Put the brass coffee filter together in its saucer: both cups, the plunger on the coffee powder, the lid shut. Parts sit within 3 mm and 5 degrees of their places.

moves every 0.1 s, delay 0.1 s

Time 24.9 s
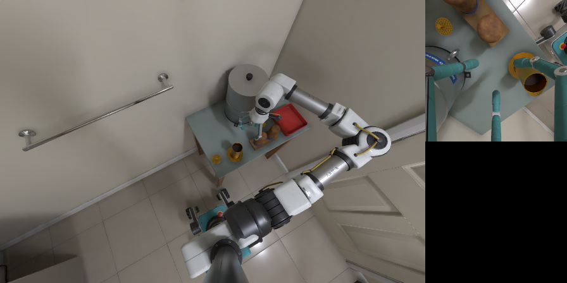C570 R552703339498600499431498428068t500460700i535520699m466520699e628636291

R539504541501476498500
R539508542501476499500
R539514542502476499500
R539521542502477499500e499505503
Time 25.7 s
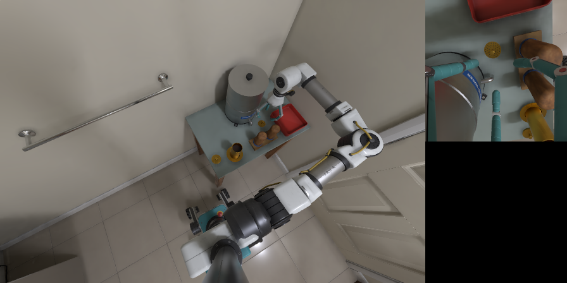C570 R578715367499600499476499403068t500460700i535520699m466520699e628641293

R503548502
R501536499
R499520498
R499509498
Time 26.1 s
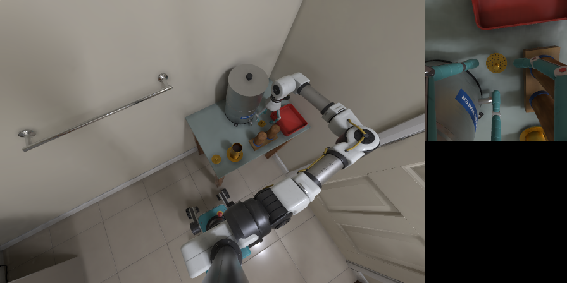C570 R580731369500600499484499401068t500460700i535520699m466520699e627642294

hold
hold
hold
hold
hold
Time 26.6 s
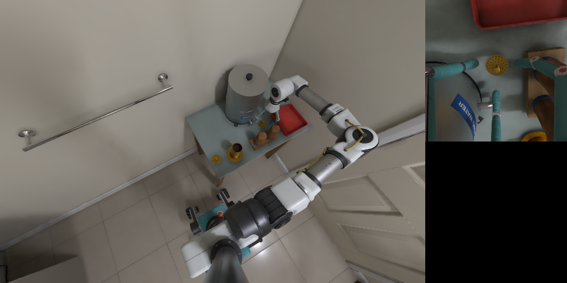C570 R580734369500600500484500401068t500460700i535520699m466520699e627642295

R500498498
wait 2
R500499497t500506500i495497500m504497501
R500501497t500512500i490495500m509495501
R500504497t500512500i489494500m510494500
R500506498t500506500i490494500m510494500
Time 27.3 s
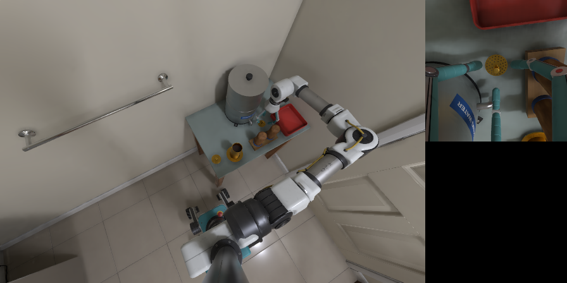C570 R580734369500600500484500401051t500469700i528516700m472516700e627643295

R500508498t500506498i493496498m508496498
R500509498t500503500i499499500m501499500
R500508498t500503499i497498499m503498499
R500506498t500508498i488493497m512493497
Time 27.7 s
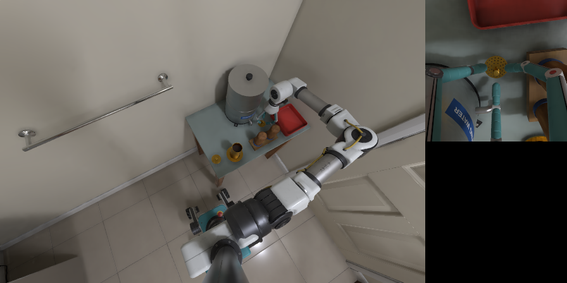C570 R580738369500600500484500401035t500475699i521512699m479512699e627643295

R500503498t500501500i498499500m502499500
Rt500507499i493496498m507496498
Rt500496502i507504502m493504502
hold
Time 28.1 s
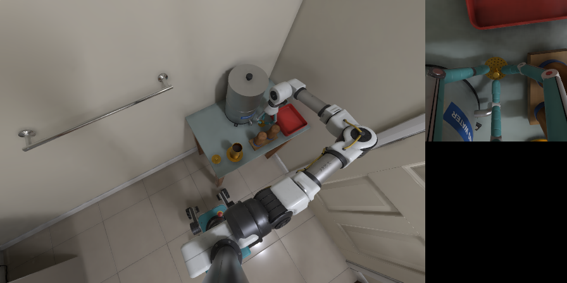C570 R580739369500600500484500401020t500482698i513508697m487507697e626642295

hold
Rt500499500
Rt500505500i497498501m504498501
Rm504498500
R500499498t500505500i496498500m504498500
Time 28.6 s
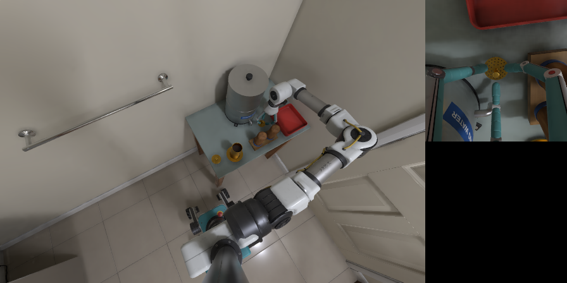C570 R580739369500600500484500401031t500478700i520511699m481511700e626642295

Rt500505500i495497500m505497500
Rt500505500i495497500
Rt500505500i495498500m505497500
Rt500505500i495497500m505497500
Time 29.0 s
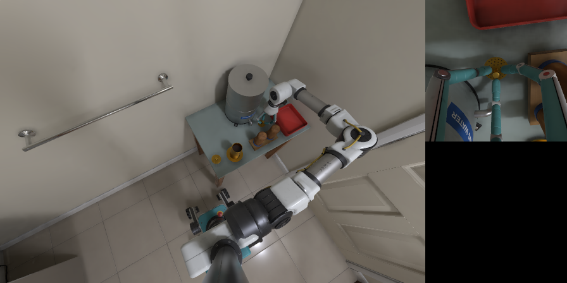C570 R580739369500600500484500401017t500485700i513507700m487507700e626643295

Rt500505500i495497500m505497500
Rt500505500i495497500m505497500
Rt500503499i496498498m505497498
Rt500507496i491495495m510494495
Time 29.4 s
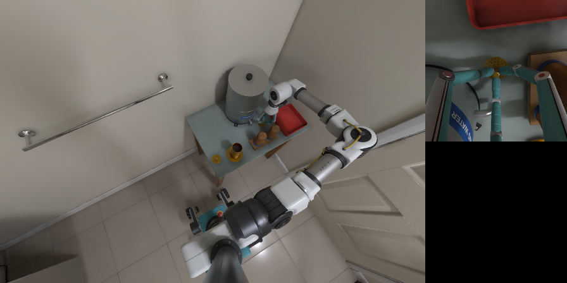C570 R580739369500600500484500401008t500490700i510506701m491505701e626643295

Rt500511495i486492493m514492493
R499493498
R499483498m514492494
R496468494i486492494
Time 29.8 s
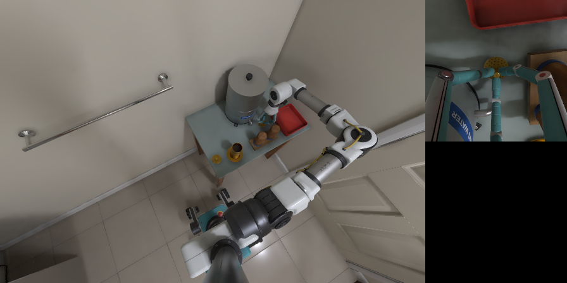C570 R580739369500600500484500401007t500491699i509505699m492505699e626643295

R491453488
R485443481e508513491
R479440474e507513492
R474443468500500500500e504509493
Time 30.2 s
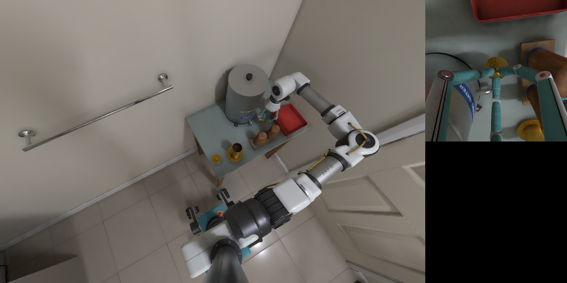C570 R577724366500600501484500401007t500491699i509505699m492505699e628645293

R469447463
R465452459
R462457456
R460464453
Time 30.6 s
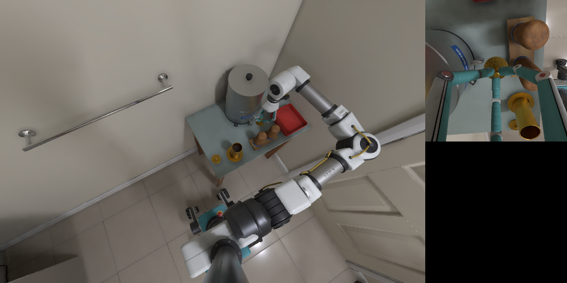C570 R566707354500600501484501401006t500491699i509505699m492505699e629645291

R458470451
R455479449
R454486447
R454495448
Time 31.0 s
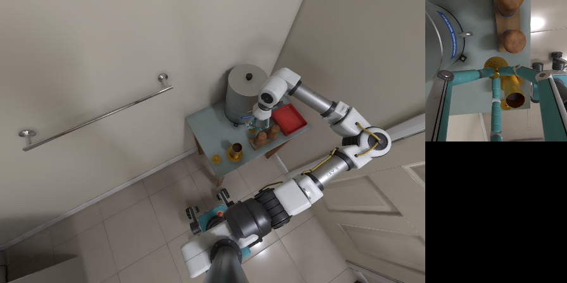C570 R552697338501600501484501401006t500491699i509505699m492505699e627634291

R456503450
R462510457
R470513466e488486509
R479514476
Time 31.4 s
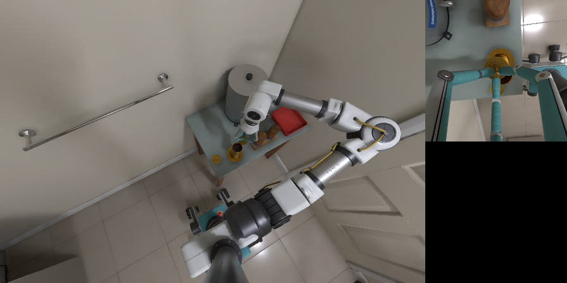C570 R538699323501600501484501401006t500491699i509505699m492505699e622621294

R487513485
R492509492
R496505496
hold
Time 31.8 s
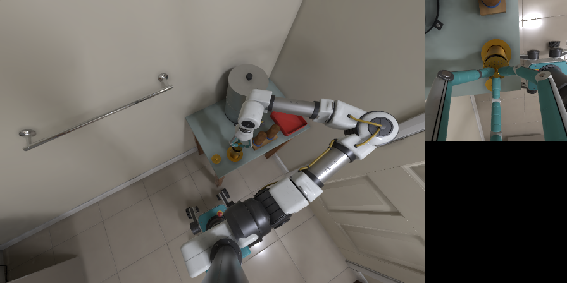C570 R533703318500600500484500401006t500491699i509505699m492505699e618618296

hold
hold
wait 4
R499499500
hold
